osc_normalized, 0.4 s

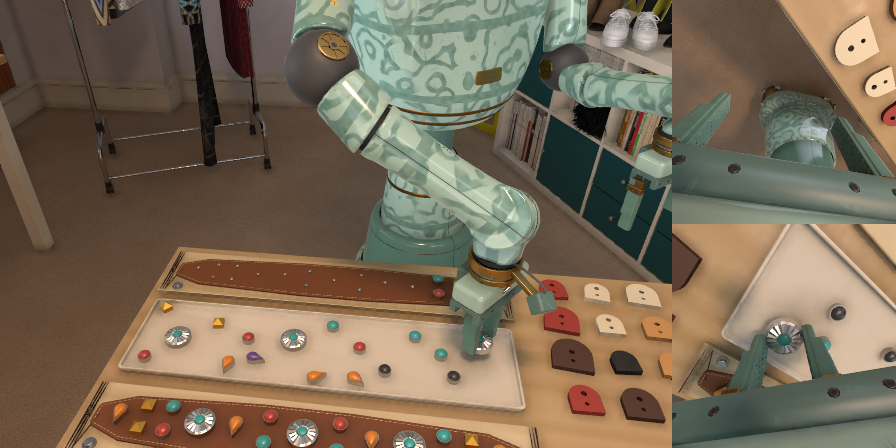R 453 -238 43, 0 0 -100, 24 -97 0, 38. L 408 172 101, 0 0 -100, 0 -100 0, 110. Base. Camera 845 -683 628, -73 39 -57, 48 88 -1

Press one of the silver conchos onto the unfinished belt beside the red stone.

[-0.424, -0.002, 0.088, -0.003, -0.003, 0.012, 1.00, 0.000, 0.000, 0.000, 0.000, 0.000, 0.000, -1.00, 0.000, 0.000, 0.000]
